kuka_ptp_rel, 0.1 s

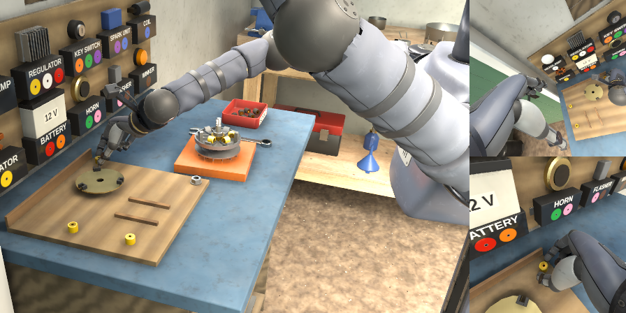R joints 93 5 -115 55 55 -63 139, 775 -64 30, 48 28 -83, 50 -87 0, 14, tips 16 26 125, 15 66 126, 7 43 74, -10 40 66, -21 39 59. L joints 125 20 -75 65 -100 104 -132, 580 119 443, 0 0 -100, -100 -9 0, 96, tips 15 12 123, 21 -106 124, 4 -106 125, -13 -107 122, -28 -104 102. Torso joints 604. Base. Camera 331 877 570, 12 -88 -46, -98 -17 6

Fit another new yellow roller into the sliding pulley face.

R: PTP_REL {A1 -0.18, A2 -0.08, A3 0.00, A4 -0.25, A5 -0.05, A6 0.13, A7 -0.06}
R: GRIP(6.1)
R: SET_thumb({thumb_x -0.5, thumb_y 1.7, thumb_z 0.3})
R: SET_index({index_x 0.0, index_y -1.8, index_z 0.0})
L: PTP_REL {A1 -0.04, A2 -0.05, A3 -0.03, A4 -0.12, A5 -0.02, A6 -0.05, A7 -0.07}
